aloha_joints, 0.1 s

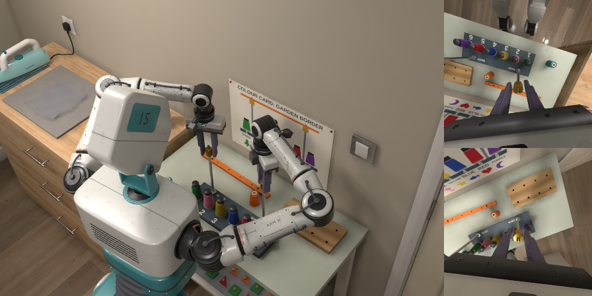R joints 106 43 -87 104 105 -100 -79, 431 -183 248, 0 0 -100, -62 -78 0, 34. L joints 119 19 -107 89 117 -85 82, 462 62 249, 1 0 -100, -30 96 0, 34. Torso joints 360. Base. Camera -547 -761 1554, 57 43 -70, 56 -83 -6
[2.078, 0.336, -1.863, 1.552, 2.046, -1.476, 1.423, 0.26, 1.844, 0.748, -1.525, 1.823, 1.830, -1.745, -1.371, 0.26, 0.360, 0.000, 0.000, 0.000]

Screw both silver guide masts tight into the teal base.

[2.125, 0.322, -1.926, 1.550, 2.099, -1.435, 1.843, 0.26, 1.807, 0.744, -1.476, 1.822, 1.810, -1.774, -1.835, 0.26, 0.360, 0.000, 0.000, 0.000]
